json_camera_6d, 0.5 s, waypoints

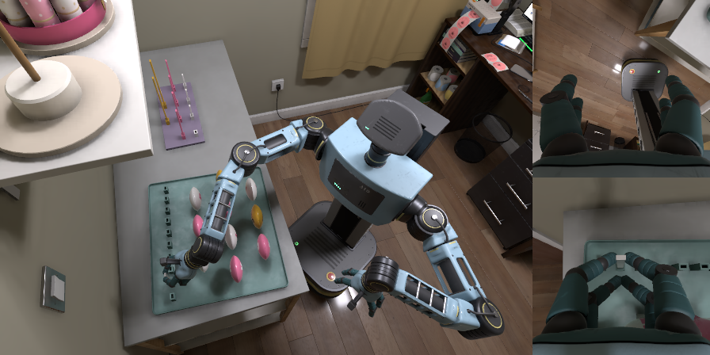R -300 310 1030, -63 51 59, -21 -84 50, 6, tips 19 -12 131, 19 11 131, -19 5 130, -19 -5 130. L 279 351 988, -3 51 86, -70 -63 35, 112, tips 19 66 131, 19 -66 131, -19 -66 131, -19 66 131. Base. Camera 1157, 3 -52 -86
{"right": {"position": [-0.300, 0.310, 1.030], "rotation": [-0.748, -0.186, -0.637, -0.213, -0.842, 0.496], "gripper": 0.006, "thumb": [0.019, -0.012, 0.131], "index": [0.019, 0.011, 0.131], "middle": [-0.019, 0.005, 0.130], "ring": [-0.019, -0.005, 0.130]}, "left": {"position": [0.279, 0.351, 0.988], "rotation": [-0.718, 0.585, -0.377, -0.695, -0.628, 0.349], "gripper": 0.112, "thumb": [0.019, 0.066, 0.131], "index": [0.019, -0.066, 0.131], "middle": [-0.019, -0.066, 0.131], "ring": [-0.019, 0.066, 0.131]}, "base": [0.000, 0.000, 0.000]}

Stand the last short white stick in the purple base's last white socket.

{"right": {"position": [-0.314, 0.141, 1.095], "rotation": [-0.749, -0.163, -0.643, -0.240, -0.837, 0.492], "gripper": 0.000, "thumb": [0.019, 0.000, 0.126], "index": [0.019, -0.007, 0.122], "middle": [-0.019, -0.009, 0.122], "ring": [-0.019, 0.009, 0.122]}, "left": {"position": [0.279, 0.350, 0.988], "rotation": [-0.718, 0.585, -0.377, -0.695, -0.628, 0.349], "gripper": 0.112, "thumb": [0.019, 0.066, 0.131], "index": [0.019, -0.066, 0.131], "middle": [-0.019, -0.066, 0.131], "ring": [-0.019, 0.066, 0.131]}, "base": [0.000, 0.000, 0.000]}
